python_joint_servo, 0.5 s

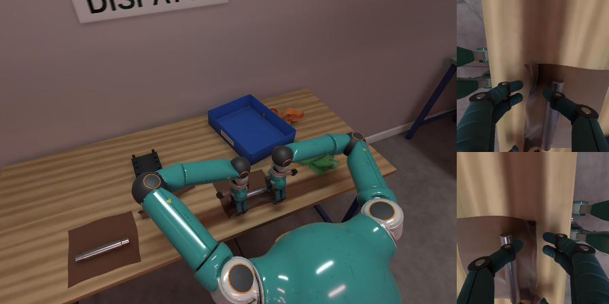R joints 100 52 -62 122 90 -97 -89, 397 -78 46, 3 0 -100, -100 -1 -3, 31, tips 0 -25 146, 12 24 147, -12 23 146. L joints 125 57 -92 122 -80 74 89, 403 79 47, 3 0 -100, 100 1 3, 31, tips 0 25 145, 12 -24 146, -12 -24 146. Torso joints 410. Base. Camera -138 345 977, 64 -27 -72, -38 -93 1
right.servo_j([1.748, 0.914, -1.091, 2.138, 1.576, -1.690, -1.551])
right.gripper.move(0.031)
right.move_thumb(0.000, -0.025, 0.146)
right.move_index(0.012, 0.024, 0.147)
right.move_middle(-0.012, 0.023, 0.146)
left.servo_j([2.180, 0.996, -1.613, 2.122, -1.394, 1.292, 1.560])
left.gripper.move(0.031)
left.move_thumb(0.000, 0.025, 0.145)
left.move_index(0.012, -0.024, 0.146)
left.move_middle(-0.012, -0.024, 0.146)
torso.move(0.410)
base.move(0.000, 0.000, 0.000)

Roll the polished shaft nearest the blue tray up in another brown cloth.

right.servo_j([1.699, 0.927, -1.122, 2.180, 1.488, -1.658, -1.539])
right.gripper.move(0.032)
right.move_thumb(0.000, -0.025, 0.145)
right.move_middle(-0.012, 0.024, 0.146)
left.servo_j([2.139, 0.981, -1.645, 2.144, -1.488, 1.257, 1.605])
